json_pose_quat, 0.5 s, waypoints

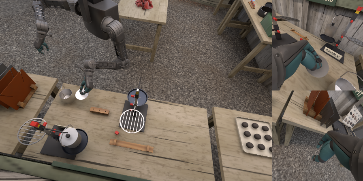R 463 -216 167, -12 -11 -99, 99 5 -12, 19, tips 15 23 124, 15 70 126, 6 43 74, -10 40 66. L 505 346 148, 74 -12 -67, -17 -99 -1, 7, tips 15 -30 124, 16 -61 125, 7 -45 63, -10 -43 56. Base. Camera 686 970 1063, -44 -31 -84, -66 75 7
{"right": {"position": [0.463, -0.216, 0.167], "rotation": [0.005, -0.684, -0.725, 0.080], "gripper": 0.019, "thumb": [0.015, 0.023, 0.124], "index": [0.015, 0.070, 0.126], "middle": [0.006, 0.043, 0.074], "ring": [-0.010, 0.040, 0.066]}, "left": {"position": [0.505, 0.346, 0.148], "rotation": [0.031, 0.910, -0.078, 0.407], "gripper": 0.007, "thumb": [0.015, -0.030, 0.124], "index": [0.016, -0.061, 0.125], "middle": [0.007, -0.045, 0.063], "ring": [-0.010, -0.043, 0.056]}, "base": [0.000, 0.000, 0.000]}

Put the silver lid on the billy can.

{"right": {"position": [0.463, -0.217, 0.166], "ring": [-0.010, 0.040, 0.065]}, "left": {"position": [0.509, 0.263, 0.134], "rotation": [0.018, 0.896, -0.037, 0.442], "gripper": 0.000, "thumb": [0.017, -0.048, 0.118], "index": [0.019, -0.044, 0.119]}}
